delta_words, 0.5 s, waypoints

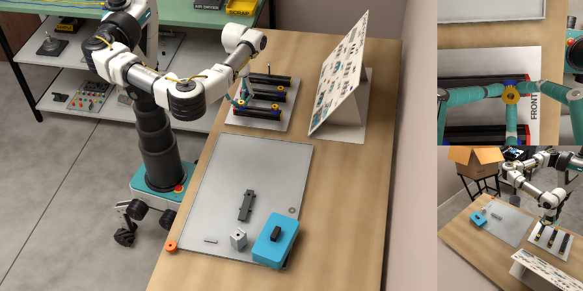R -40 1304 1447, 0 100 1, -67 0 75, 18, tips 0 -14 198, 14 7 199, -12 9 199. Base. Camera 1375, -7 72 69, 100 9 0

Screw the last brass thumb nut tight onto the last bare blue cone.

R right 0 tipaway 0 open 6t500496500i503502500m498501500 B500500500
